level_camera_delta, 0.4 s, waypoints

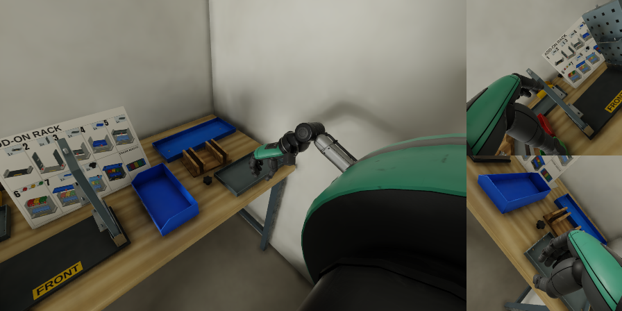R 103 474 481, 0 100 1, -87 0 48, 21, tips 15 29 124, 21 65 125, 4 65 125, -12 65 121, -27 67 110. L -527 320 1, -15 93 35, 36 38 -85, 96, tips 15 12 123, 21 -106 124, 4 -106 125, -13 -107 122, -28 -104 102. Base. Head -41 38. Camera 634, 1 63 78, 100 -2 0

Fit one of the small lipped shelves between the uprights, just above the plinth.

R569527474499512500499t500500500l500500500 L500500500 B500500500
